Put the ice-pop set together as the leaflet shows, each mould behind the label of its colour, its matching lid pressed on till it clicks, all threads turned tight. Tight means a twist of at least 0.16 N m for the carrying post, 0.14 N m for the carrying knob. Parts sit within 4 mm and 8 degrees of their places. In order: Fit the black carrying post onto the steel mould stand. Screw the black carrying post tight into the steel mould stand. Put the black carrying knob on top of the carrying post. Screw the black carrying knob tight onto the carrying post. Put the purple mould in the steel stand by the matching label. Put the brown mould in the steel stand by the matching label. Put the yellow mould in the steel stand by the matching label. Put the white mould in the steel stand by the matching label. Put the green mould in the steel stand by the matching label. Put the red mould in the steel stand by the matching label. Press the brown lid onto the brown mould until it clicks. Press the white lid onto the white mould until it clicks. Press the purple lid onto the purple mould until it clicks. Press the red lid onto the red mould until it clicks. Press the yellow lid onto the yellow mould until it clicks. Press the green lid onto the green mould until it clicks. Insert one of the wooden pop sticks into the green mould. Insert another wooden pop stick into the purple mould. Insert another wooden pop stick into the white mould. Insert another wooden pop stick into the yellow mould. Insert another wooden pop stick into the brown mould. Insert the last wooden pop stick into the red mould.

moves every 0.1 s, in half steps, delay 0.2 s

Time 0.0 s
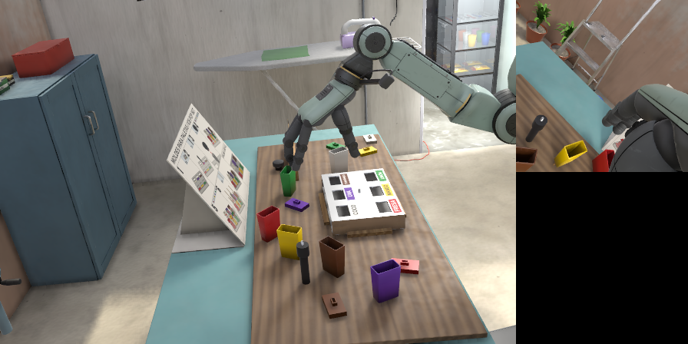C525 R523611500500600500402500481115t519487648i527625649m505626650r484626645e624600500

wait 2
Ri501500500m501500500r500488501
Ri502500500m502500500r500451492
Ri503500500m502500500r502431465
Rm502500500r503443438
Rr504475446
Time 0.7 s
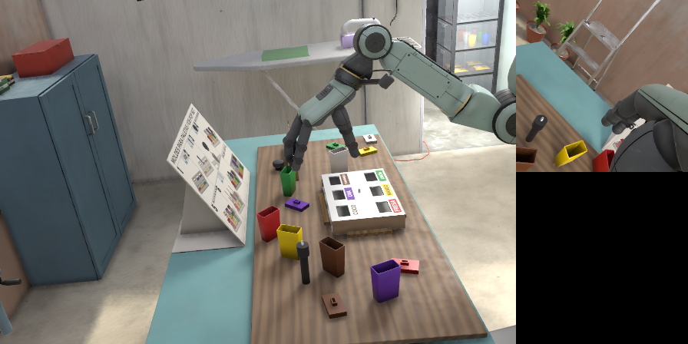C525 R523611500500600500402500481115t519487648i529625649m507626650r483589642e624600500

Rr501495472
hold
Ri500499500
R495500497t500504501i500494501m500496500
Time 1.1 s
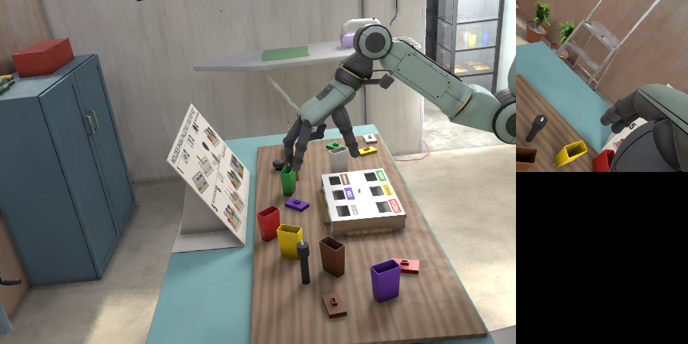C525 R523611500500600500402500481115t519487647i530625649m508626650r487548581e624600500

R488502491500498500500t500507501i500491501m500493500
R478504484500494500500t500509501i500489500m500490500
R470504478500494500500t500510500i500490500m500490500
R461506472500492500500t500510500i500490500m500489500
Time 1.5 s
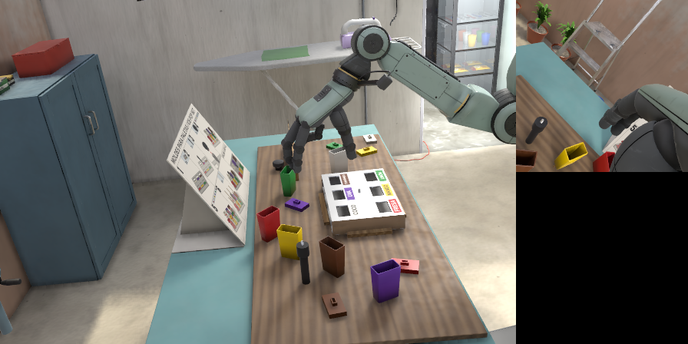C525 R521612499500600500402500480107t520493649i530616650m508620650r487548580e623599500

R454510467500490500500t500510500i500490500m500489500
R450512465500490500500t500510500i500490500m500489500
R449514464500490503500t500511500i500490500m500490500
R449516464500490503500t500511500i500489500m500490500
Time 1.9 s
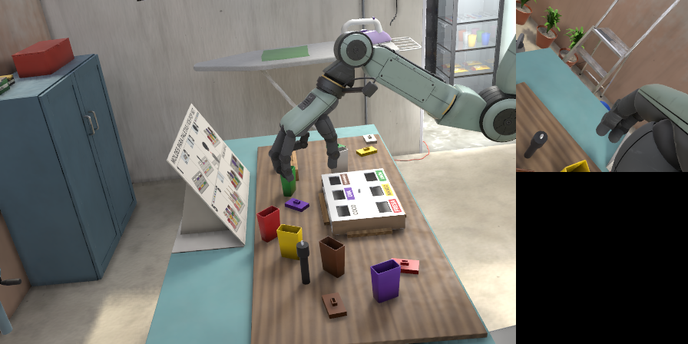C525 R512613493501600500404501473080t520505649i530603650m508606650r487548580e616597499

R450518463498490501500t500510500i500494500m500490500
R450520465498490501500t500510500i500495500m500495500
R450522465500490503500t500502500i500496500m500495500
R452522464500490503500t500503500m500496500
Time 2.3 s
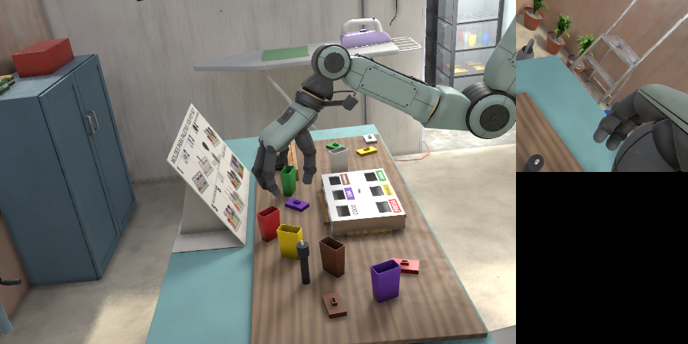C525 R501617485501600500406501466055t520519649i530592650m508593650r487548580e607593497

R452522464500490503500m500498500r500500499
R450524465498490501500t500510499i500495499m500496499r500500497
R451528467500490500500t500502500i501500500m500499500r500500499
R454528467500490503500t500499500r500500501
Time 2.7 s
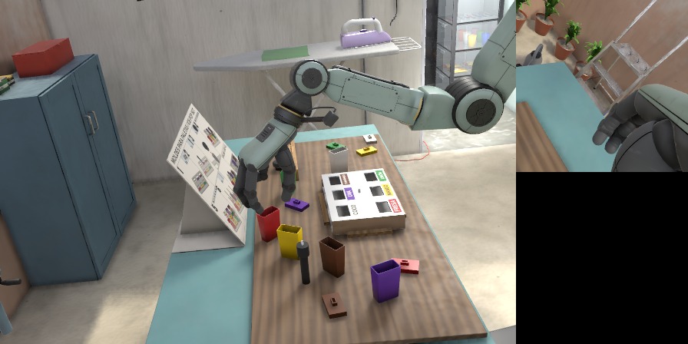C525 R490622477501600500409501459047t520523649i530588650m508589650r487548580e599589495

R454528467500490503500i500503500
R459526471500492503500
R465522474500494503500
R472520481500496503500
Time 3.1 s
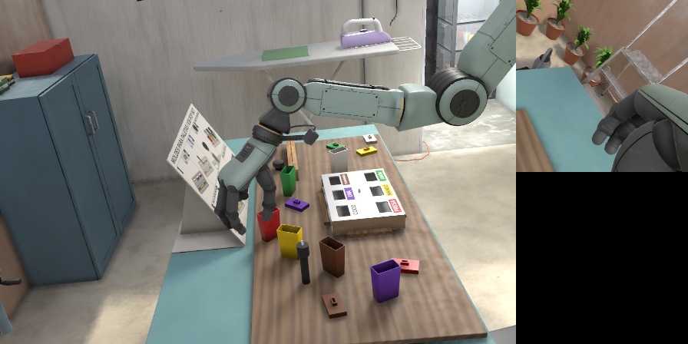C525 R480629470501600500412501452045t520524649i531588650m508588650r487548580e590582493

R479514486498496501500
R489508493
R496502498
hold
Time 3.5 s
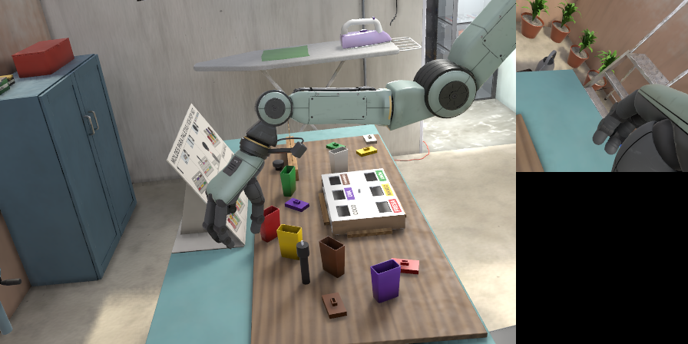C525 R474632466501600500414501449046t520524649i530589650m508588650r487548580e583577491

hold
B499500500
B491500500
B478500500
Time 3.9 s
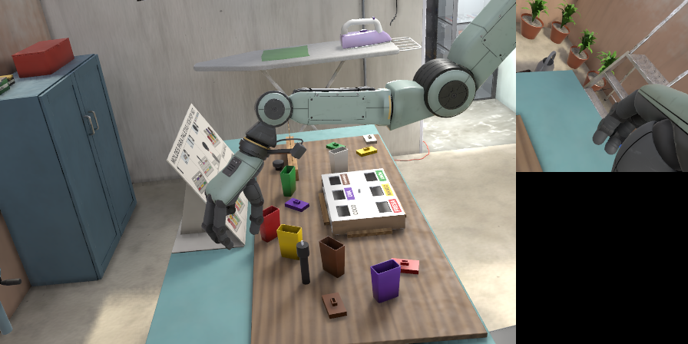C525 R474633466500600500414500449046t520524649i530589650m508588650r487548580e583577491

B465500500
B456500500
B453500500
B455500500
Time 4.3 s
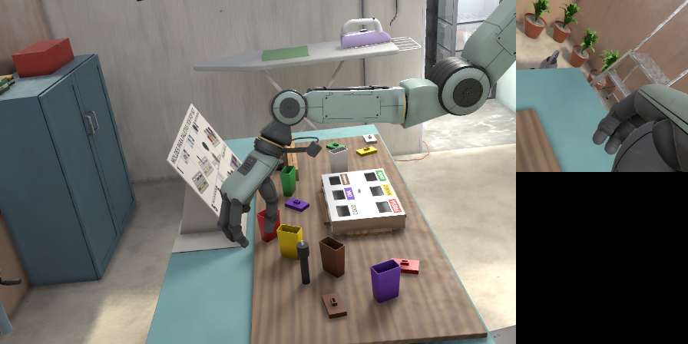C525 R484633468501600500414501449046t520524649i530589650m508588650r487548580e591576493

B463500500
B474500500
B488500500
hold
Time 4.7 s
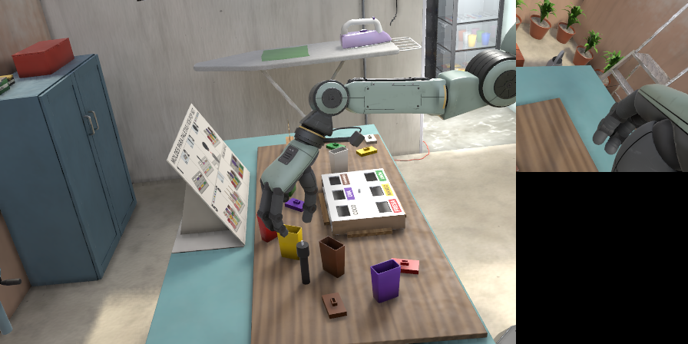C525 R503632471500600500414500449046t520524649i530589650m508588650r487548580e611577497

hold
hold
hold
hold
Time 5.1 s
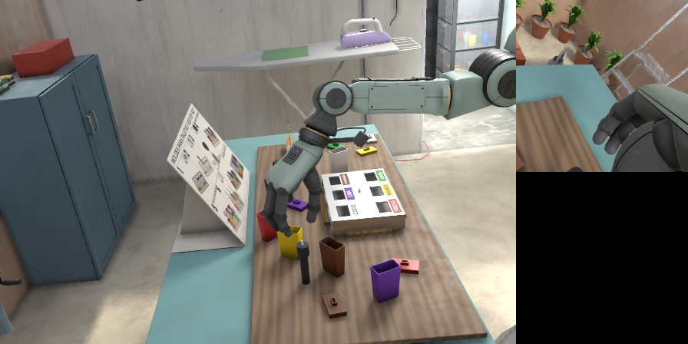C525 R504633472500600500414500449046t520524649i530589650m508588650r487548580e614577497

R503512500
R500532500
R501546502
R502550503
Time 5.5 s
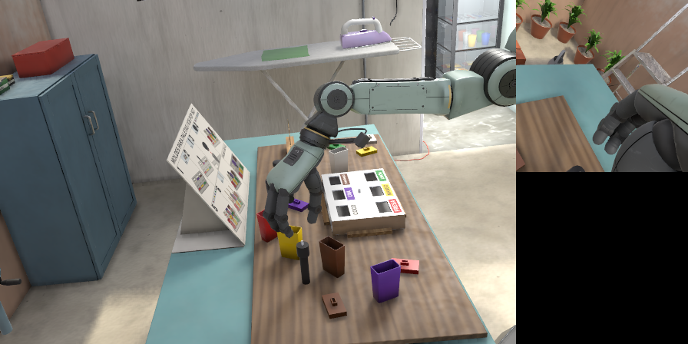C525 R505635472500600500414500449046t520524649i530589650m508588650r487548580e613577497

R504548502
R503544500
R500536500
R500528500
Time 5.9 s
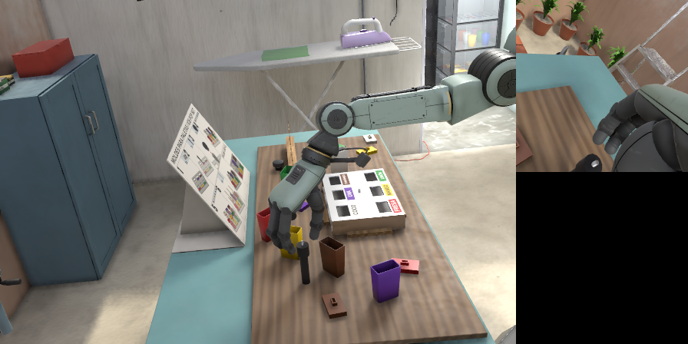C525 R505645472500600500414500449046t520524649i530589650m508588650r487548580e613577497

R500516500
hold
hold
Rt500502500i500499500m500498500
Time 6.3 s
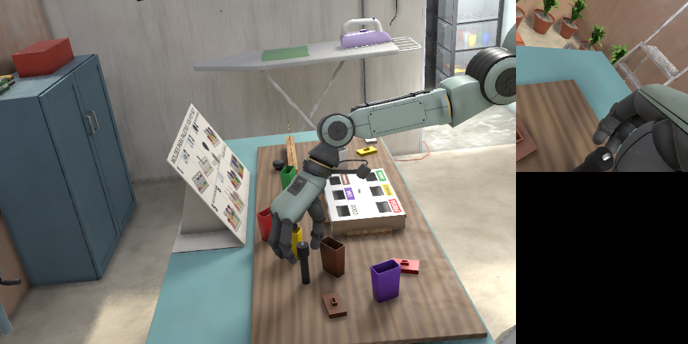C525 R505650472500600500414500449046t520524649i530589650m508588650r487548580e612576497

Rt500506500i500496500m500495500
R500500500500498500500t500509500i500492500m500492500
Rt500510500i500490500m500490500
Rt500511500i500489500m500489500
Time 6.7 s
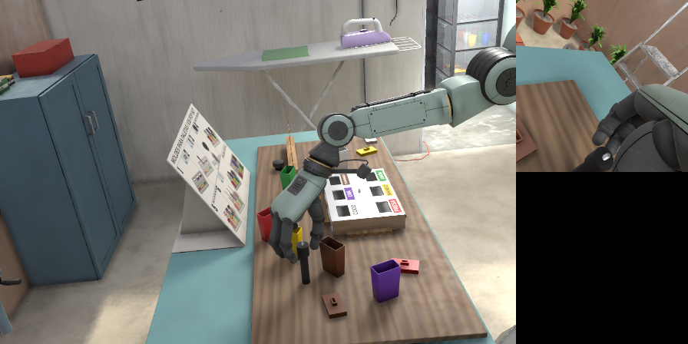C525 R505650472500600500414500449039t520528649i530586650m508584650r487548580e612576497

Rt500509500i500490500m500495500
Rt500498500i500501500m500495500
Rt501506498i499498499m500497499r500500499
Rt502515495i499494498m500494497r500500496
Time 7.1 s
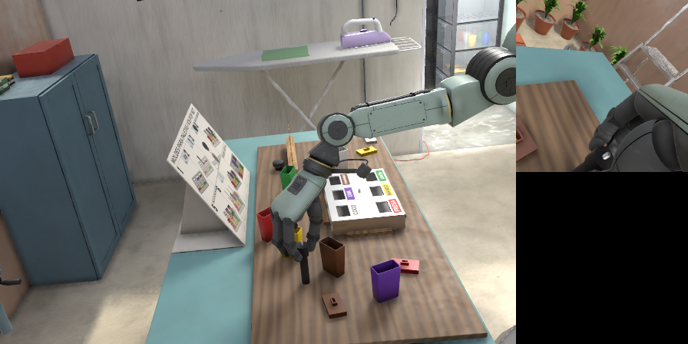C525 R505650472500600500415500448020t519536649i531576651m508575650r487548580e612576497

Ri499493498
R500496500t501515496i499491498m500494497r500500496
R500480500r500500497
R502464506r500500497
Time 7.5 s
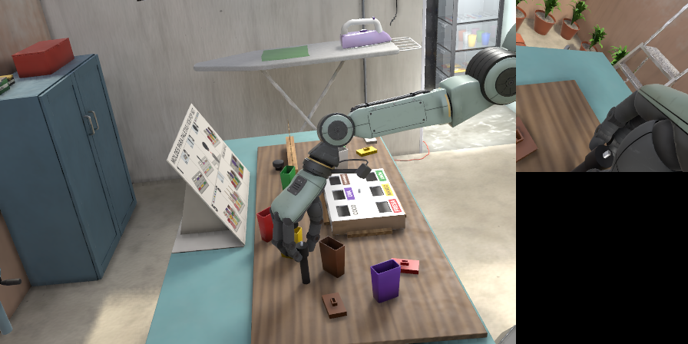C525 R505650472500600500415500448018t520538648i531577650m508573649r487548576e612576497

R511462530500492500500r500500497
R522466557500482500500m500493497r500501497
R527474580500476500500t501517495i498490497m499492497r500501497
R533484594500472500500t502519494i498489497m499491497r500501497
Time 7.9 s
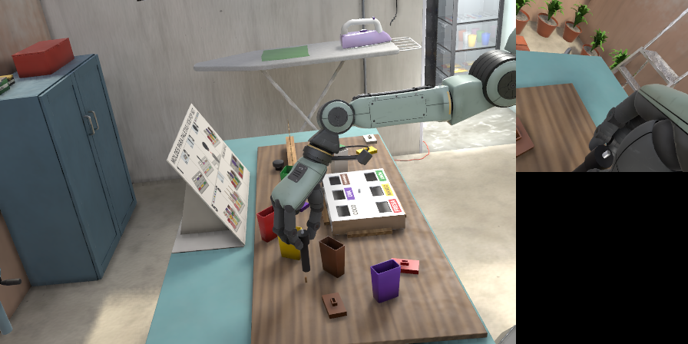C525 R507643476500600500417500444018t520537648i531576650m508573649r487548572e614578499

R535488597499470498500t502520493i498488496
R535488597500470497500r500501498
R535486597500470497500r500502499
R537486596499470498500
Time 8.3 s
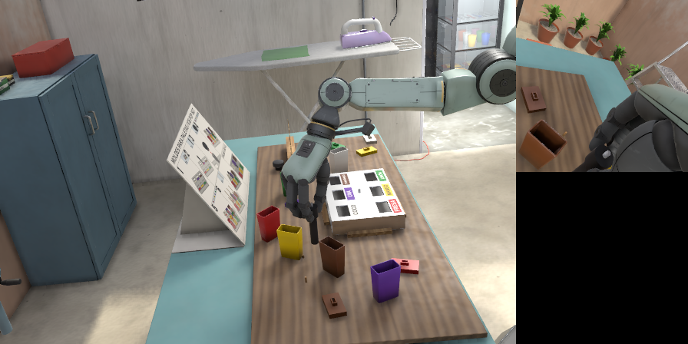C525 R514639496499600500430499428017t520538648i530576650m507572650r487550569e617580509

R538486594499470498500
R541486595502470499500
R541486595502472499500
R544486592500472497500
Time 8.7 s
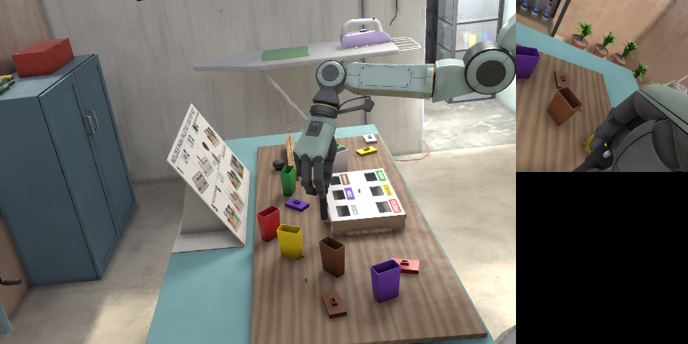C525 R522637517499600500448499414017t520538648i530576650m507572650r487552568e617578520

R550488590500470497500
R555488584500470497500
R567488567500472497500
R575490550502476499500
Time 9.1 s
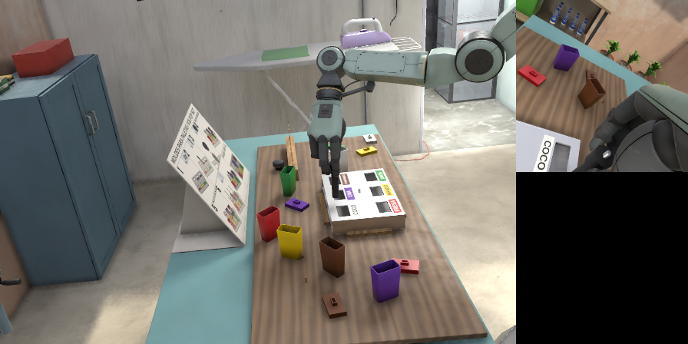C525 R533634536499600500468500405017t520538648i530576650m507572650r487552568e616574530

R560502532502484499500
R536510517500490497500
R516510508
Rt500513496i499491497m500495497r499500499
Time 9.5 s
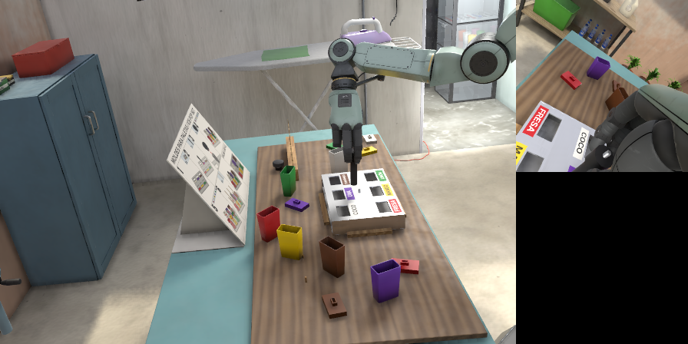C525 R546633546499600500483500401017t520538648i530576650m507572650r487552568e622577535

Rm500495498
hold
Ri499492498
hold
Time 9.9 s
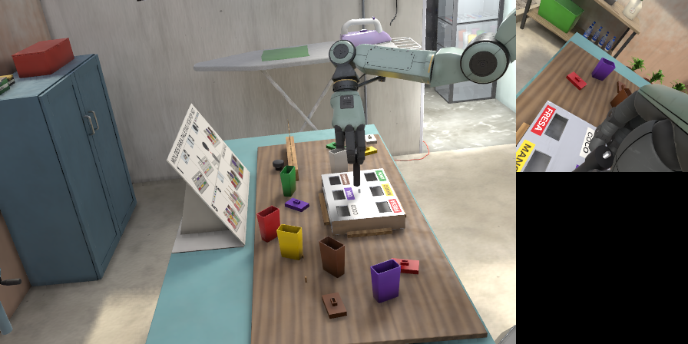C525 R547634547500600500484500401018t519537648i531575650m508573649r486552567e622577536

R502506499
R506518495
R508524494
R505522496
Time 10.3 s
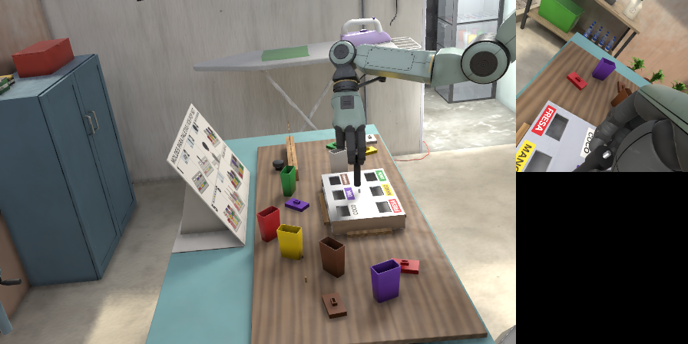C525 R548635546500600500484500401018t519537648i531576650m508573650r486551567e622577535

R502516499500506500500t502515496i498491497m500494497
R503516500499514498500t502516496i498490497m500493497
R500516500499534498500t503518495i498489497m500492497
R500516500500562500500t503520495
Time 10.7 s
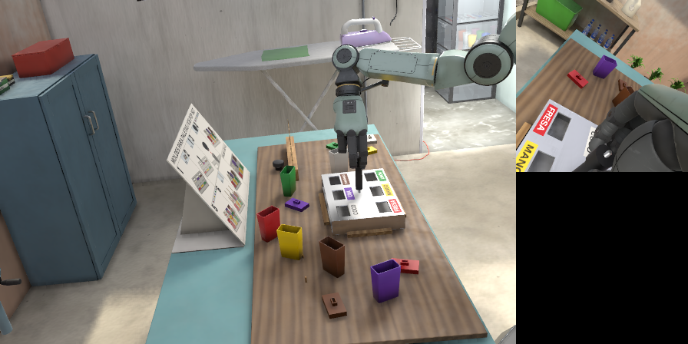C525 R548637546500600500481500402017t519538648i531575650m508573649r486551567e623578535

R500504500501580502500t503520494i498488496
R502502496501584502500i498490496
R500502497498584501500
R500502497498580501500
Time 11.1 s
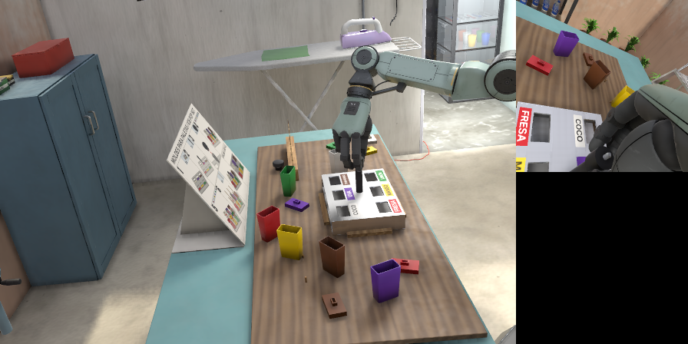C525 R548639546500600501438501422017t519537648i531574650m508572649r486551567e635587530

R499502496501576502500
R499502496501572502500
R498502497501568502500
R498502497501566502500
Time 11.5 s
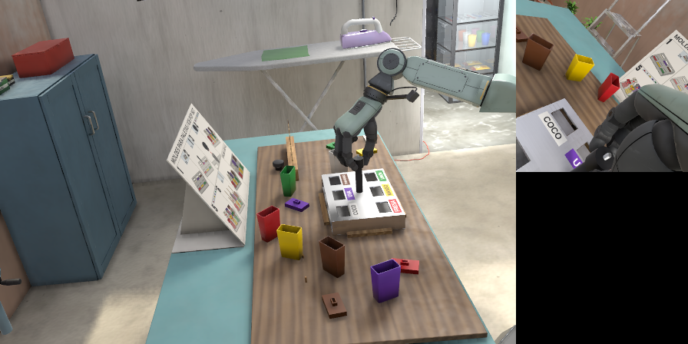C525 R549639546500600500405500470017t519537648i531574649m508572649r486551567e649596521

R498502497501564502500
R498502497500562500500
R495502497500562500500
R495502497501562502500
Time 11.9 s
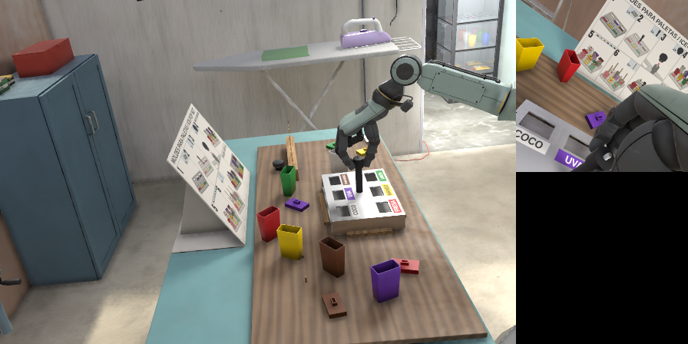C525 R549639546500600500402500519017t518537648i531574649m508572649r486551567e656600513

R496502498501564502500
R496502498501564502500
R494502499500564500500t505521493
R494502499500566500500
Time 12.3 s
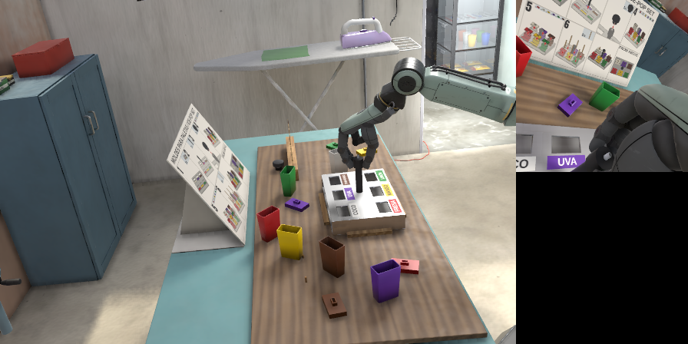C525 R549639546500600500421500562017t518537648i530574649m508572649r486551567e657600509

R494502499502570499500
R494500499502574499500
R494500499502578499500
R493500501500580500500
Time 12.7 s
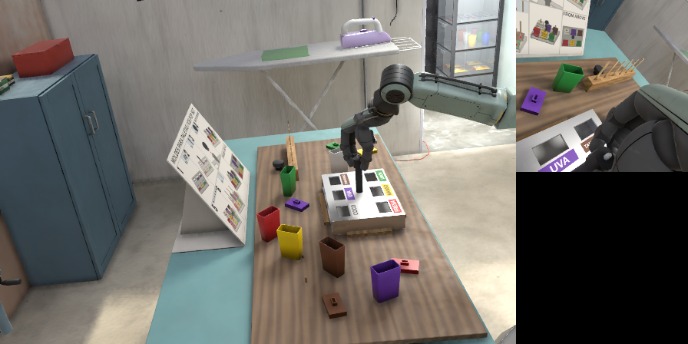C525 R549639546500600499462500592017t518537648i530574649m508572649r486551567e650598507

R493500501500582500500
R494500502502584499500t506521494
R494500502502572499500
R494500502502540499500
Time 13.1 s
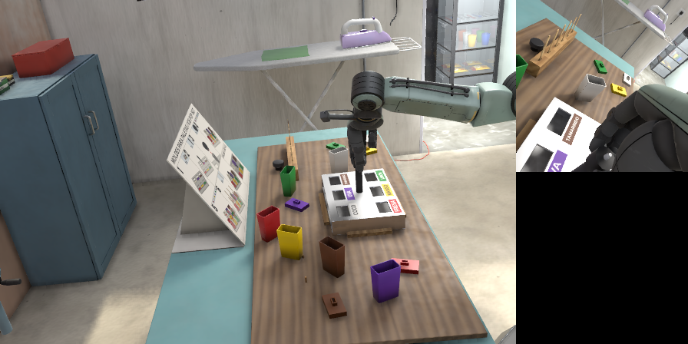C525 R549639546499600500521501598017t518537648i530574649m508572649r486551567e634592507

R495500504500514500500
hold
hold
R497498502t504514496i499493498m500495498
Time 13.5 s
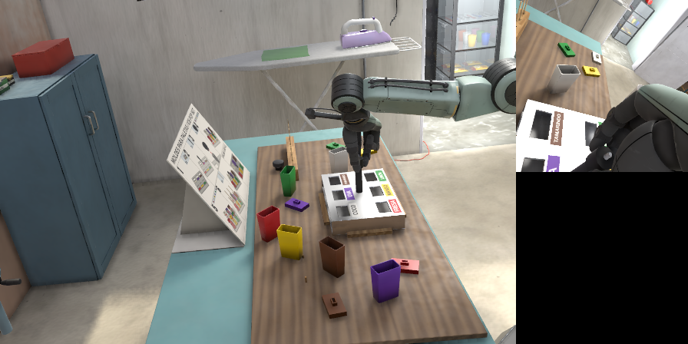C525 R549639546500600500546500589017t519537648i530575649m508572649r486551567e624585508

R498494501t501503500i500498500m500499500
R498492501t500499500i500501500m500501500
R497490500500498500500
R499492498500490500500t500500499m500501499
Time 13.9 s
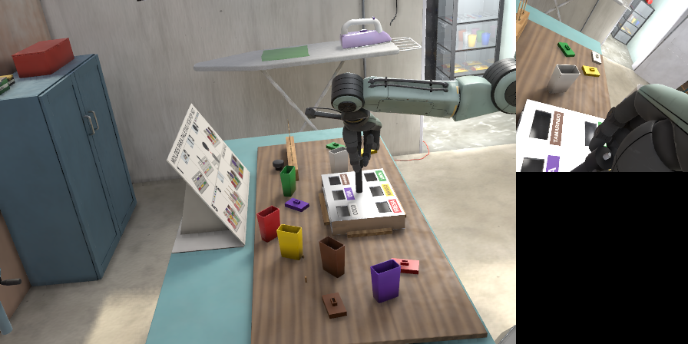C525 R549639546500600500546500589019t519536649i531576650m508572650r486551567e624585508

R500496500500478500500t500500499i500501500
R500500500500452500500t500497500i500504500m500503500
R502500499500428500500t500496500m500503500
R503500500500420500500t500497500i500502500m500503500
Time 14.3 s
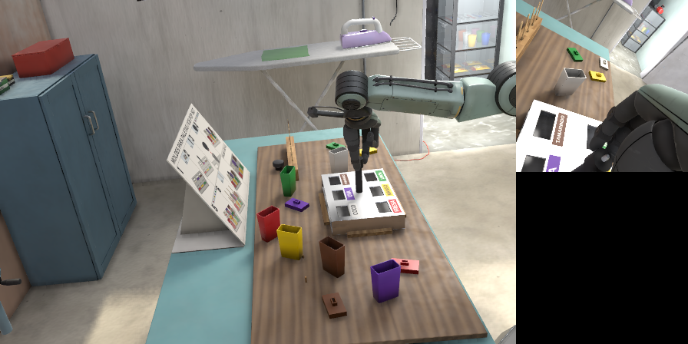C525 R549637546500600500534500594023t519534648i531577650m508575649r486551567e626587507

R503500500501420502500t500499500i500499500r500500501
R503502500501420502500i500499500m500503500r500498506
R503502500500424503500i500501500r501497508
R501502502498430501500t501500500r501497508
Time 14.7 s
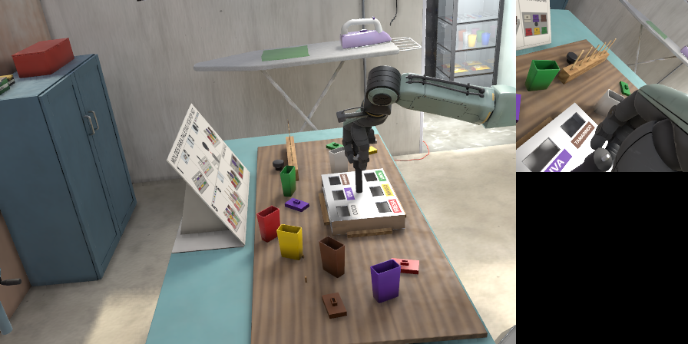C525 R549637545501600500474500597029t519531648i531579650m508578649r486551568e642595506

R501500502498434501500r500499506
R501500502500436503500r500500504
R501502502500436503500
R501502502498436501500
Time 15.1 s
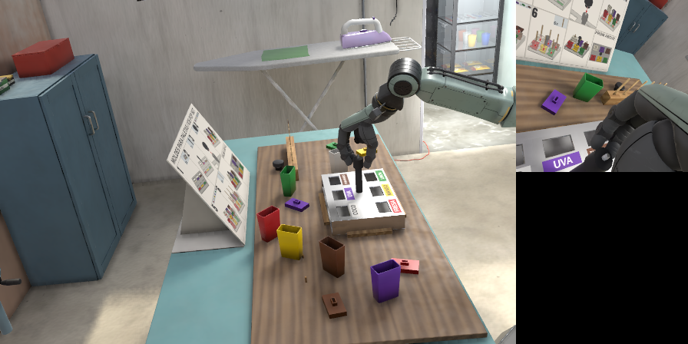C525 R549637546500600500429500570030t519531648i531581650m508580649r486548578e654600508

R501500502498438501500r500500501
R501500502500438500500
R500502500500438500500
R498502501497438500500
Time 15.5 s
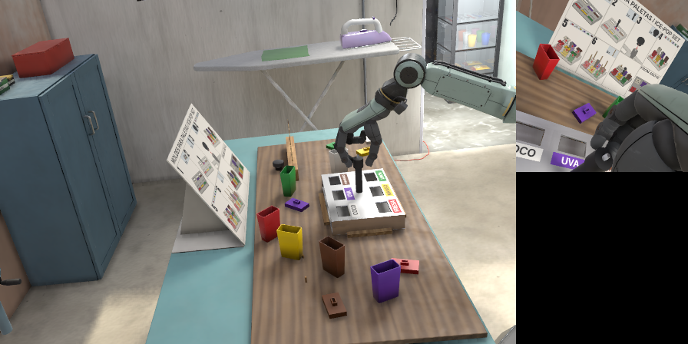C525 R549637546500600501404500529030t519531648i531581650m508580649r487548579e658600511

R500500503497436500500
R501500502497432500500
R501500502499430498500
R498500501499426498500
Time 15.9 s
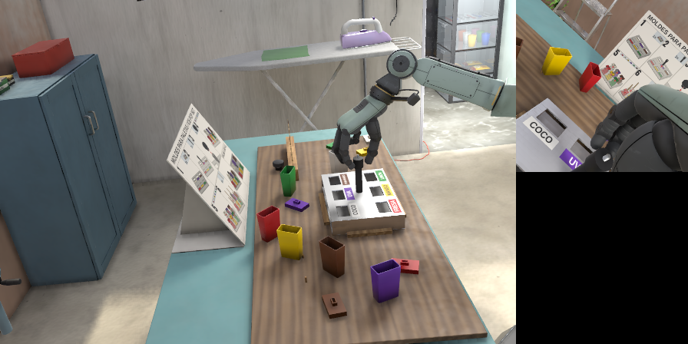C525 R549637546499600501402500480030t519531648i531581650m508580649r487548580e654599516

R498500501499422498500
R500500503499418498500
R498500501498414497500
R500498500498416497500
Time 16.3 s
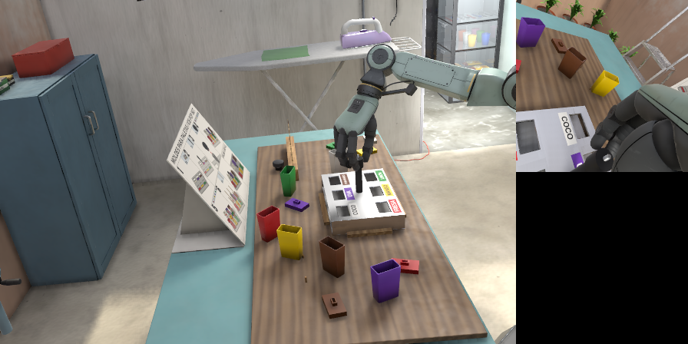C525 R549638546499600502429500430030t519531648i531581650m508580649r487548580e643593525

R500498500499418498500
R500498500499420498500
R500498500500424497500
R499498498500426497500
